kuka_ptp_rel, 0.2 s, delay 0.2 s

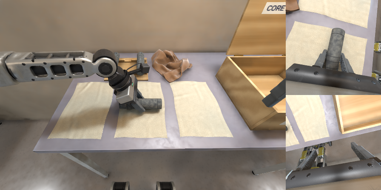R joints 153 86 -125 130 -69 109 -134, 278 -337 199, 0 0 -100, 0 -100 0, 110. L joints 83 34 -95 109 89 -57 -17, 395 5 30, 0 -46 -89, -100 1 0, 41. Torso joints 378. Base. Head 0 49. Camera 119 0 399, 66 0 -75, 0 -100 0

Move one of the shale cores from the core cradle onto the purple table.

L: PTP_REL {A1 0.08, A2 -0.18, A3 -0.06, A4 -0.07, A5 -0.07, A6 -0.16, A7 0.21}
L: GRIP(30.0)
